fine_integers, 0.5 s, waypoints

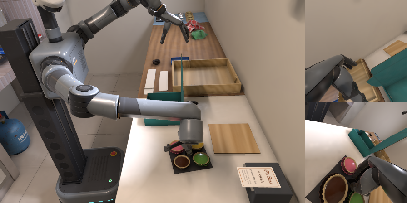R 600 -438 32, 20 2 -98, -9 100 0, 11, tips 17 33 123, 25 60 125, 6 60 125, -13 40 67. L 606 -24 336, 0 0 -100, -100 0 0, 96, tips 17 13 122, 29 -106 123, 6 -107 125, -18 -107 121. Base. Camera 478 -1053 712, 0 82 -57, 100 -5 -8
59997,-43812,3226,-1330,29382,94,1094,1693,3251,12346,2469,6020,12470,560,5970,12453,-1309,4019,6715,60622,-2376,33567,22165,-22253,-18,9600,1685,1263,12196,2906,-10597,12349,560,-10689,12459,-1799,-10703,12099,0,0,0

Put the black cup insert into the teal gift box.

60005,-43817,3237,-1330,29380,95,28,1697,3986,12352,2339,5104,12482,560,5141,12473,-1311,4019,6727,60626,-2382,33563,22165,-22254,-19,9600,1685,1263,12196,2906,-10597,12349,560,-10689,12459,-1799,-10703,12099,0,0,-3
